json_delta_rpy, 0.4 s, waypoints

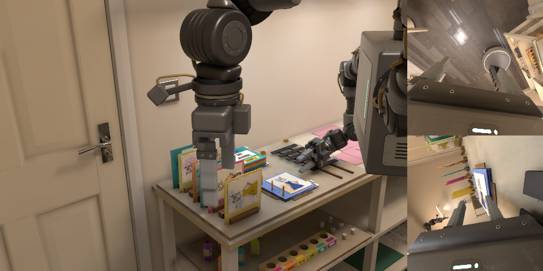R 279 -427 852, 63 74 -24, -16 -18 -97, 46. L 384 501 1247, 0 0 -100, 0 -100 0, 110. Base. Camera 258 1029 1521, 25 -90 -35, -97 -25 -4

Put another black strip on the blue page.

{"right": {"position": {"x": -17.2, "y": -23.3, "z": 17.6}, "rotation": {"roll": -0.9, "pitch": 7.0, "yaw": -6.5}, "grip": 0.28}, "left": {"position": {"x": 0.1, "y": 0.3, "z": -0.2}}, "base": {"forward": -0.3, "left": 0.0, "turn_left": 0.0}}
